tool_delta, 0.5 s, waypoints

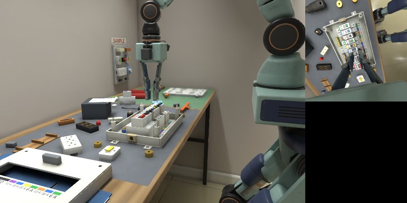R -5 170 813, -1 100 1, 91 1 -42, 19. Base. Camera 1093, 0 23 97, 100 2 0

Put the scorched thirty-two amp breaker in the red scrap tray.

R486497500498499494500
